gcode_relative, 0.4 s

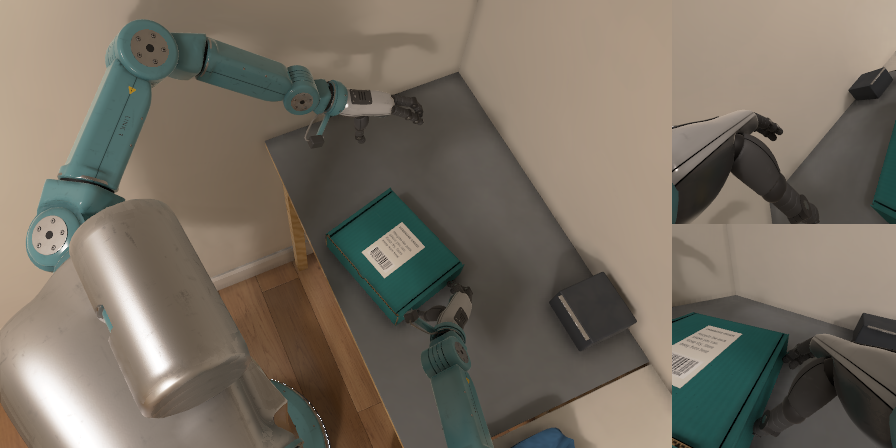R 517 -117 39, 7 57 -82, 99 -13 0, 90, tips 15 -5 124, 21 100 126, 4 99 126. L 645 163 244, 34 -24 -91, -74 53 -41, 96, tips 15 15 121, 21 -109 123, 4 -109 124. Base. Camera 89 -273 1254, 30 32 -90, 73 -68 0

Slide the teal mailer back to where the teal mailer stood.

T1 G91 G1 X-0.3 Y0.6 Z0.1 A0.0 B0.0 C0.0 S89.3
T2 G91 G1 X2.7 Y4.6 Z1.9 A-0.6 B-0.4 C0.7 S96.0
